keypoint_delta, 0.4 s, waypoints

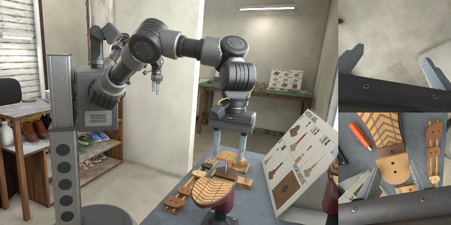R 172 267 623, 0 100 0, -89 0 46, 54. L -82 293 1717, 0 100 0, -29 0 96, 110. Base. Camera 1281, 1 25 97, 100 -4 0

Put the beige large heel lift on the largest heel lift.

R499505494490499503510500493 L500500501 B500500501
